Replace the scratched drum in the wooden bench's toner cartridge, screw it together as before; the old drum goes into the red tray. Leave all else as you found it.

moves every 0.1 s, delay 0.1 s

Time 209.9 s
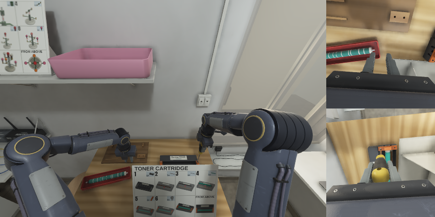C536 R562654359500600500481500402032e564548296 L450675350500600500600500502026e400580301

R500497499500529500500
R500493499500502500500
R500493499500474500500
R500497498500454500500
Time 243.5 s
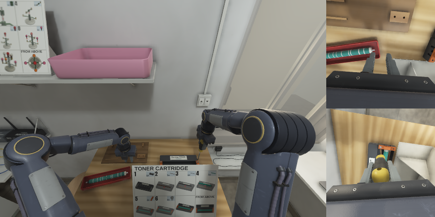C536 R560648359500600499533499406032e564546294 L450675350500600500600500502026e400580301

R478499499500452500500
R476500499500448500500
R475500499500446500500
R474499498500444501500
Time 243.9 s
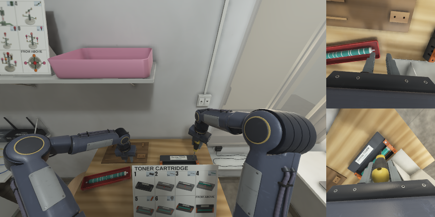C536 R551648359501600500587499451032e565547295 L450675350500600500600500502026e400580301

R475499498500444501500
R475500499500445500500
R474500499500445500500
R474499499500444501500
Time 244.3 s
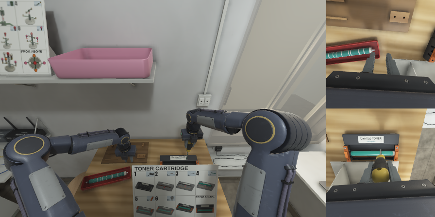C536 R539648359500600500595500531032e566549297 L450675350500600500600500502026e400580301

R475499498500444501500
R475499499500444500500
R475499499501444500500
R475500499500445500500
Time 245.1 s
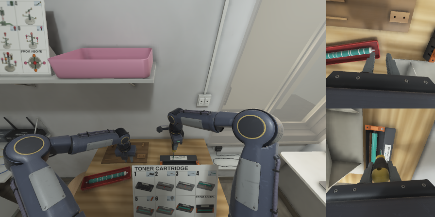C536 R517648358500600500460500592032e566557307 L450675350500600500600500502026e400580301

R475500499500445500500
R475500498501444500500
R476499498500445501500
R480499499500454501500
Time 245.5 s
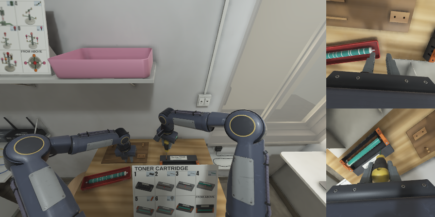C536 R506649358500600500405500532032e564563313 L450675350500600500600500502026e400580301

R485500499500465500500
R490504499501477500500
R496507498500490500500
R499506498500496500500
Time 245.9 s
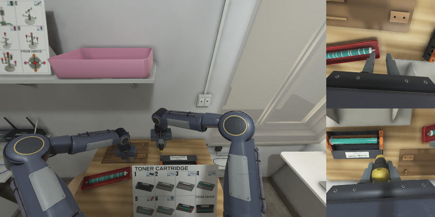C536 R500650358500600500401500487032e562566316 L450675350500600500600500502026e400580301

hold
hold
R501499499
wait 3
R502499500
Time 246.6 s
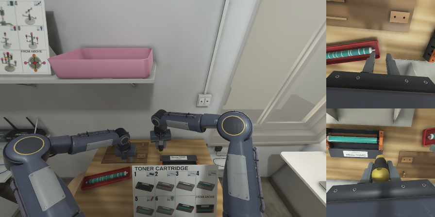C536 R500651358500600500401500485032e561566316 L450675350500600500600500502026e400580301

hold
hold
hold
R500501498500515500500
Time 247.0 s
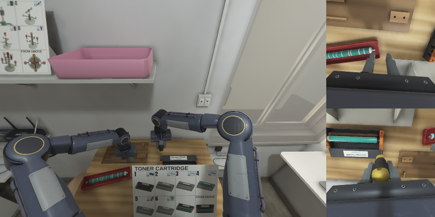C536 R500651358500600500401500486032e562566316 L450675350500600500600500502026e400580301

R499503497500528500500
R500504498500522500500
R501504499500511500500
R501505499500510500500
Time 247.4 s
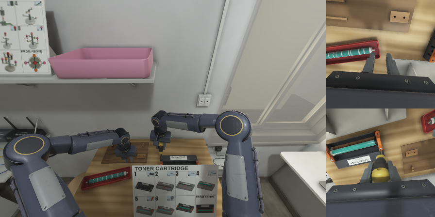C536 R500653358500600499401500516032e560565316 L450675350500600500600500502026e400580301

R500505499500516500500
R500503499500532500500
R500502498500547500500
R500502498500553500500
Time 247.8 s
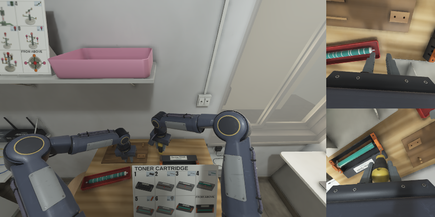C536 R500654358500600500418500557032e557564314 L450675350500600500600500502026e400580301

R500502499500555500500
R500502499500555500500
R500502499500556500500
R500502498501555500500
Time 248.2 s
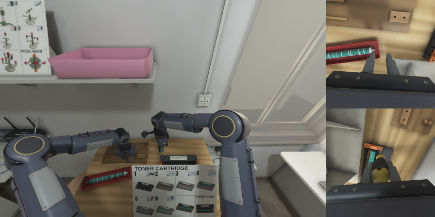C536 R500654358500600499485501599032e552560311 L450675350500600500600500502026e400580301

R500502499501556501500
R500502499500556501500
R500502499500555501500e489497495
R500502499500555500500
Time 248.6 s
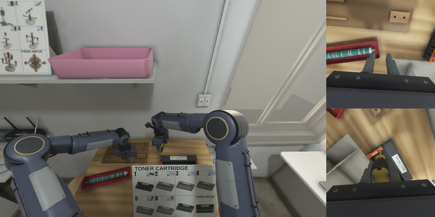C536 R500654358500600500562500579032e546557308 L450675350500600500600500502026e400580301

R500502499501556500500
R500502499501556500500
R500502499501555501500
R501502500501555501500
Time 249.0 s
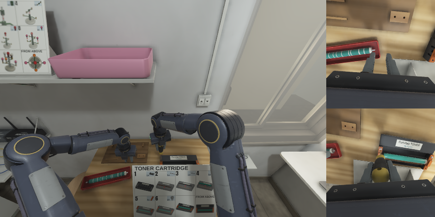C536 R500654358501600500600499508032e540555304 L450675350500600500600500502026e400580301

R500502500501556501500
R500502500501554500500
R500502499501555500500
R501502499501556501500
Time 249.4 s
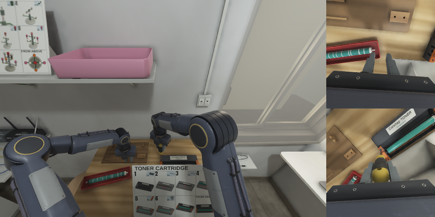C536 R500654358501600499573499432032e533554300 L450675350500600500600500502026e400580301

R501502499501555501500
R501502500501555500500
R500501499501550500500
R501497499501531500500
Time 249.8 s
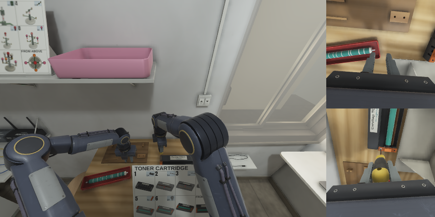C536 R500654358500600499503499400032e526554297 L450675350500600500600500502026e400580301

R501494499501504500500
R501493500501474500500
R501497499500453500500
R501499499500444500500
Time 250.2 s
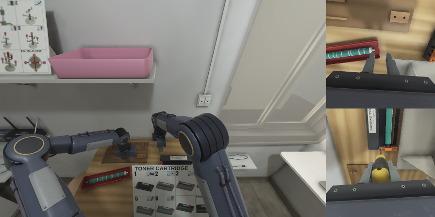C536 R500652358500600500531500405032e529553297 L450675350500600500600500502026e400580301

R501499499500443500500
R500499499500443500500
R500499499499443500500
R501499498499443500500
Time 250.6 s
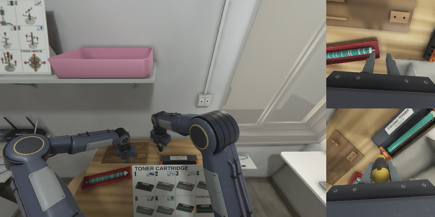C536 R499652358500600500592500460032e536554301 L450675350500600500600500502026e400580301

R501499498500442500500
R501499498500443501500
R501499499500443500500
R501499499500442500500
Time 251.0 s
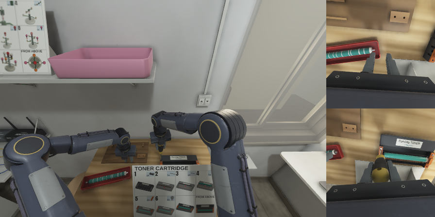C536 R500652358500600500590500544032e544555305 L450675350500600500600500502026e400580301

R501499499500443500500
R501499499500444500500
R501500498500443500500
R501500498500443500500
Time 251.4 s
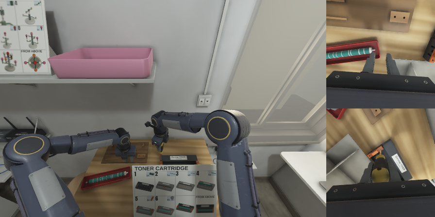C536 R500652358500600500526500597032e550558309 L450675350500600500600500502026e400580301

R501499498500443500500
R501499499500443501500
R502499499500443501500
R502500499500444500500
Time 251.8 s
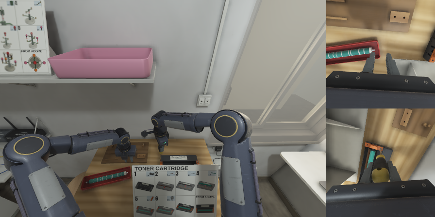C536 R500652357500600500445500583032e555561312 L450675350500600500600500502026e400580301

R501499499500442500500
R501499500500441500500
R501499500500447500500
R501501499500463500500
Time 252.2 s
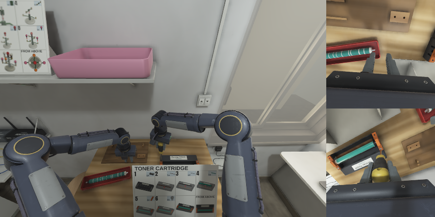C536 R500652358501600499401501514032e560565316 L450675350500600500600500502026e400580301

R500502499501481501500
R500504498500499501500
R501505499500514500500
R501504499500533500500
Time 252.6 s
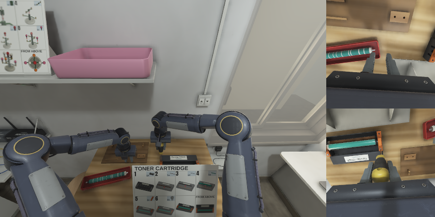C536 R500654358500600499400500507032e560566316 L450675350500600500600500502026e400580301

R500502498500549500500
R500502498500557500500
R500502499500558500500
R500502499500558500500
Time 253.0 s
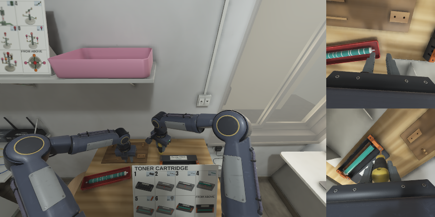C536 R500654358500600500434500575032e555562313 L450675350500600500600500502026e400580301

R500502499500558500500
R500502499500558500500
R500502499500559500500
R500502499500558500500
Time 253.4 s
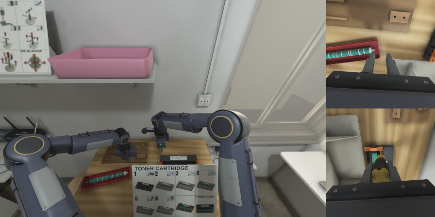C536 R500654358500600499513500599032e550559310 L450675350500600500600500502026e400580301

R500502498501558500500
R500502499501558500500e488495494
R500502499500558501500
R501502500500559501500
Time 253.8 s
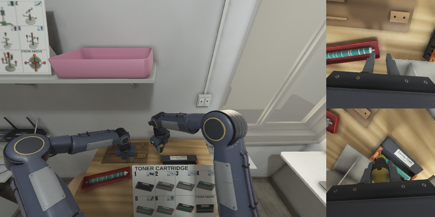C536 R500654358500600500583500555032e544556307 L450675350500600500600500502026e400580301

R500502499501559500500
R500502499501558500500
R500502499501559501500
R501502499501558501500
